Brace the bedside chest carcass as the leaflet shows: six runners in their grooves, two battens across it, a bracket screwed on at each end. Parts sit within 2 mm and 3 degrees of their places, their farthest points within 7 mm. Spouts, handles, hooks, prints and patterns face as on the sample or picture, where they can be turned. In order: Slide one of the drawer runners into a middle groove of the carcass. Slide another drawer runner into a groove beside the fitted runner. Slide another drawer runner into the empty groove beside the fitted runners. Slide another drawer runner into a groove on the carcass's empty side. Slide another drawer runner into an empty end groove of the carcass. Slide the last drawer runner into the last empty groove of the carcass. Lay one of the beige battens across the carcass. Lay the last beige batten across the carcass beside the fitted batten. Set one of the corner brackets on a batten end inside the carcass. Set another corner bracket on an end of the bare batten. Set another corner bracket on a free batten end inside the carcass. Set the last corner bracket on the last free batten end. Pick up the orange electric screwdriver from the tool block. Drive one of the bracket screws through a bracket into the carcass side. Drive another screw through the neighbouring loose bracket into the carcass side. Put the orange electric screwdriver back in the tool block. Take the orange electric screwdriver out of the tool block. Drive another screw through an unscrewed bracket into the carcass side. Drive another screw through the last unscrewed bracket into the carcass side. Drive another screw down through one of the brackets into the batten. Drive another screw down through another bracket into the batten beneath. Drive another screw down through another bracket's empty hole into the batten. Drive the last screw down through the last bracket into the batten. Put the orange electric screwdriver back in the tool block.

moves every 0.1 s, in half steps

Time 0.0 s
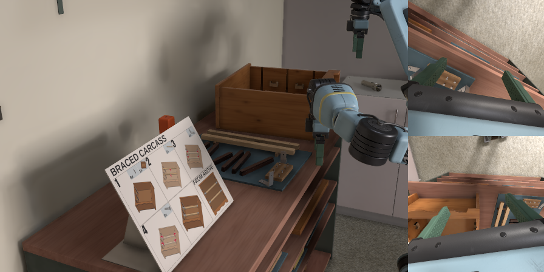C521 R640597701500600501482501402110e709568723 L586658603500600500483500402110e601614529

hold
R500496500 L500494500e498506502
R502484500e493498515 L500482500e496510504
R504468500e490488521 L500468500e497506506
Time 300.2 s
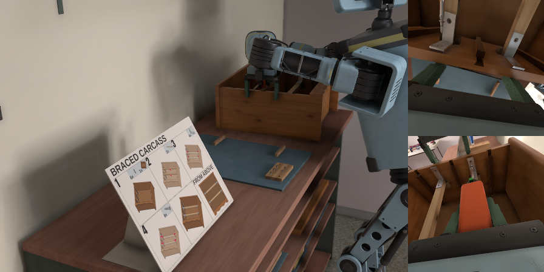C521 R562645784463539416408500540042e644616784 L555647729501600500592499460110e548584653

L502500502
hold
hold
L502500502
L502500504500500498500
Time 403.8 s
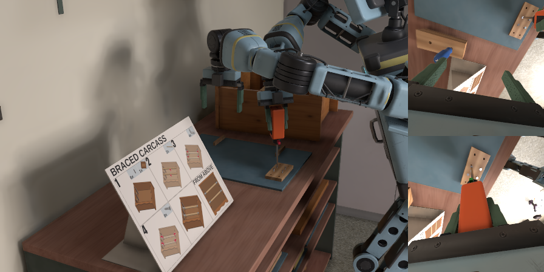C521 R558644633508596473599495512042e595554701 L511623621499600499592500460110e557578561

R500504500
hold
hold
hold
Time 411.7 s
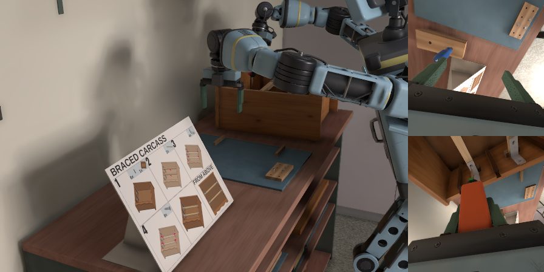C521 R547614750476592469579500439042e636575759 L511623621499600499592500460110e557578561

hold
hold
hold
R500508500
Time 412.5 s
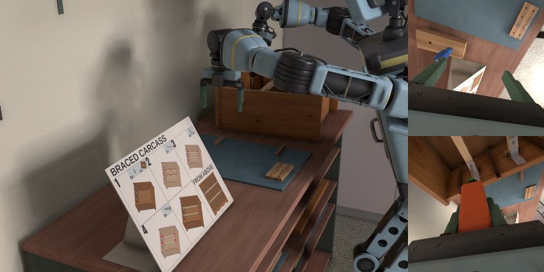C521 R547614750476592469579501439042e636575759 L511623621499600499592500460110e557578561

hold
hold
hold
hold
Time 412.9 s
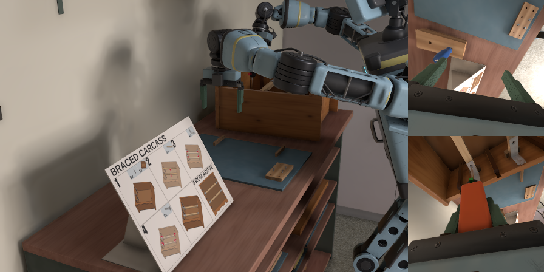C521 R547615750476592469579501439042e636575759 L511623621499600499592500460110e557578561

hold
hold
hold
R498512500
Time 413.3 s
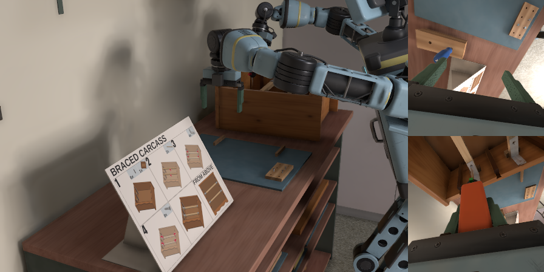C521 R547615750476592469579501439042e636575759 L511623621499600499592500460110e557578561

R498516500
R500520500
R500524500
R498526500
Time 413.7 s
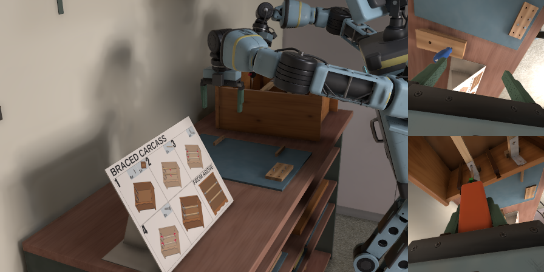C521 R547615750475592470579501439042e636575759 L511623621499600499592500460110e557578561

hold
R498528500
hold
R498528500
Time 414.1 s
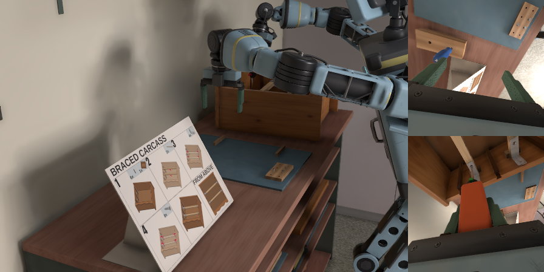C521 R547615750475592470579501439042e636575759 L511623621499600499592500460110e557578561

hold
R498528500
R498528500
R498528500
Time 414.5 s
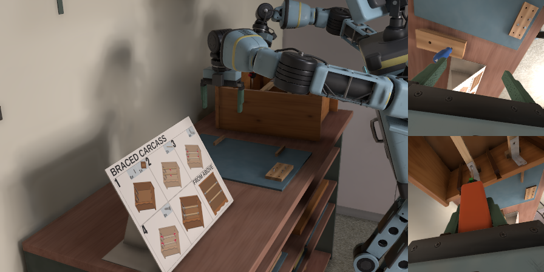C521 R547616750475592470579501439042e636575759 L511623621499600499592500460110e557578561

R498528502
R498530502
hold
R498530500
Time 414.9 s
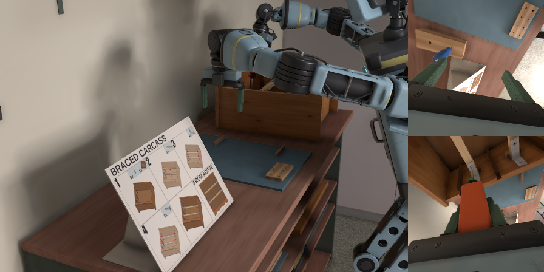C521 R547616750475592469579501439042e636575759 L511623621499600499592500460110e557578561

hold
R498530500
hold
R498530500
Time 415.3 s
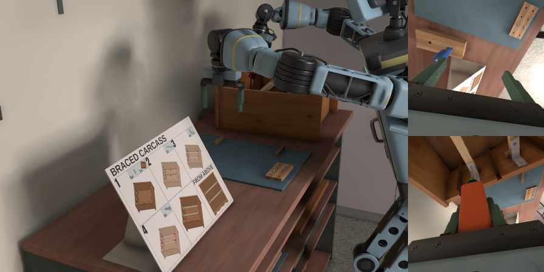C521 R547616750475592470579501439042e636576759 L511623621499600499592500460110e557578561

R498530500
R498530502
hold
hold
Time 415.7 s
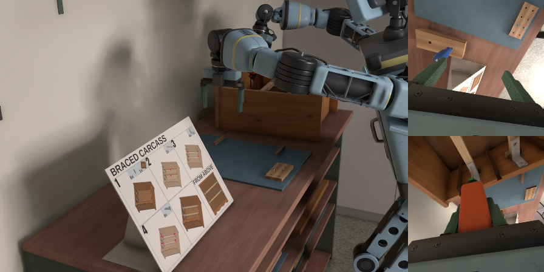C521 R547617750475592469580501439042e636576760 L511623621499600499592501460110e557578561

hold
R498528500
hold
hold
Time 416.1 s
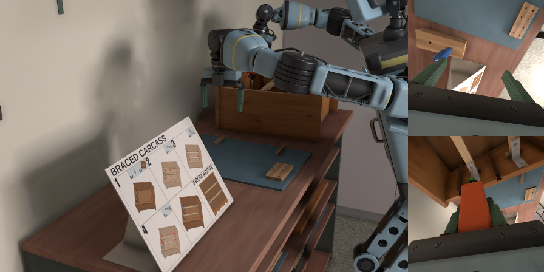C521 R547617750476592469580501440042e636576760 L511623621499600499592501460110e557578561

R498514502
R498502502
R498500502
R500500500500502500500
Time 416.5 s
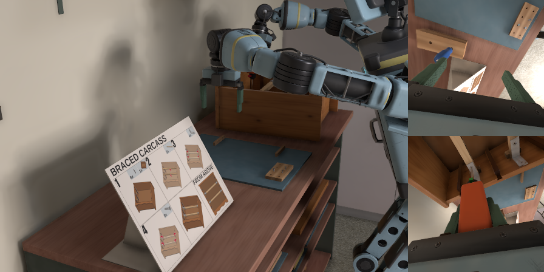C521 R547617751476592469579500439042e636576759 L511623622499600499592500460110e557578561

R500498500
R500490500
R500478500
R500458498
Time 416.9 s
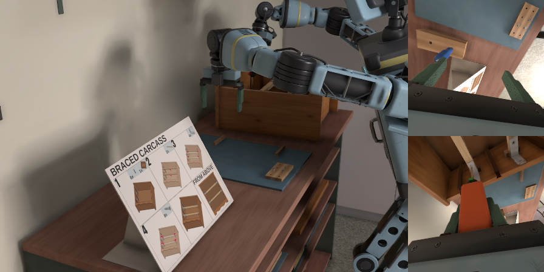C521 R547613751476592469579500438042e636575759 L511623622499600499592500460110e557578561

R500436498500496500500
R502418496502492500500
R502414480502488500500e484456475
R506424457502486498500e486456475
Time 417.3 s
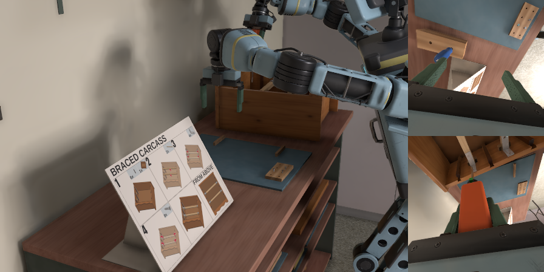C521 R548596747478592468583501444042e633568755 L511623622499600499592500460110e557578561

R511444429502484498500
R515466402502482500500
R519488384502480498500
R520496374502480498500
